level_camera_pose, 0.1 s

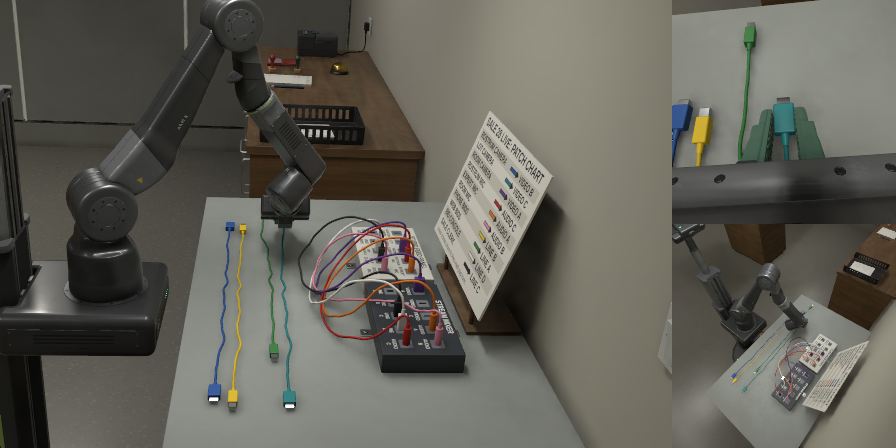R -83 763 1786, -7 63 77, 100 0 9, 20. Base. Camera 1664, 2 39 92, 100 -6 0
R479691697493563577600500509020 B500500500

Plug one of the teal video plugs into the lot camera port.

R486683694494575566600500509000
